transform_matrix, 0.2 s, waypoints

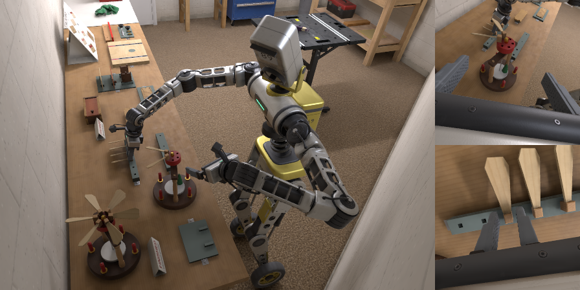R 629 -180 59, 24 1 -97, 3 -100 -1, 26. L 404 217 337, 32 -82 -47, -93 -36 0, 110. Base. Camera 636 944 1101, -26 -70 -67, -95 31 5
right matrix: 0.971 0.028 0.235 0.629 0.026 -1.000 0.012 -0.180 0.236 -0.005 -0.972 0.059; gripper: 0.026
left matrix: 0.171 -0.931 0.321 0.404 -0.438 -0.364 -0.822 0.217 0.882 -0.001 -0.470 0.337; gripper: 0.110
base: 0.000 0.000 0.000

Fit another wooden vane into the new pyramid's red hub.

right matrix: 0.971 0.027 0.237 0.629 0.025 -1.000 0.011 -0.178 0.237 -0.005 -0.972 0.052
left matrix: 0.171 -0.932 0.321 0.404 -0.438 -0.364 -0.822 0.217 0.882 0.000 -0.471 0.336; gripper: 0.109
